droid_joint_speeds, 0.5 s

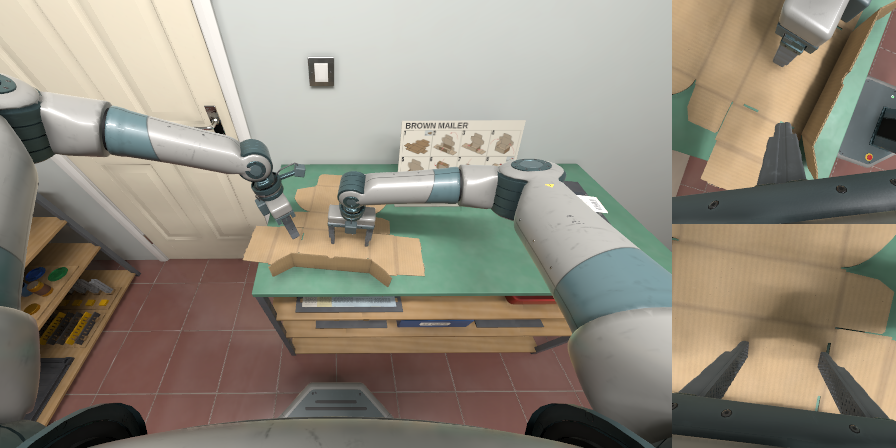R joints 77 20 -100 96 67 -76 86, 602 -45 16, 13 -1 -99, -9 -100 0, 100. L joints 100 34 -121 109 94 -52 10, 563 124 106, 0 -20 -98, -87 -48 9, 0. Torso joints 765. Base. Head 0 50. Camera 130 1 666, 64 0 -77, 0 -100 0

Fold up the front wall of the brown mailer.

[0.00, 0.00, 0.00, 0.00, 0.00, 0.00, 0.00, 0.22, -0.07, -0.20, -0.11, -0.62, 0.19, -0.16, 0.62, 1.00, -0.001, 0.000, 0.000, 0.000, 0.00, 0.00]
